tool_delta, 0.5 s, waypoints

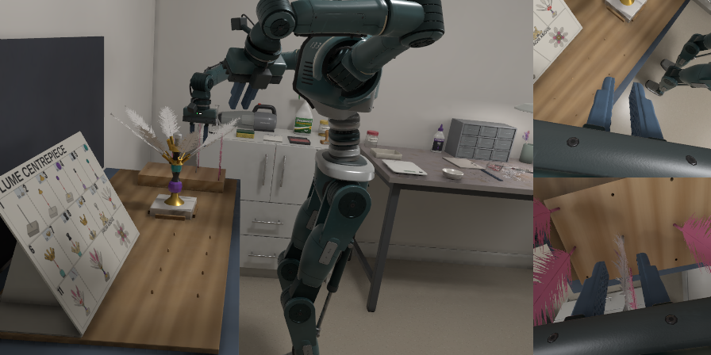R -199 384 1562, 0 100 0, -100 0 -3, 32. L -41 140 955, -26 83 50, 88 -1 47, 18. Base. Camera 548, 3 30 95, 99 -11 0

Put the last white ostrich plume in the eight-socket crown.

R500500501500500500470 L500500500 B500500500
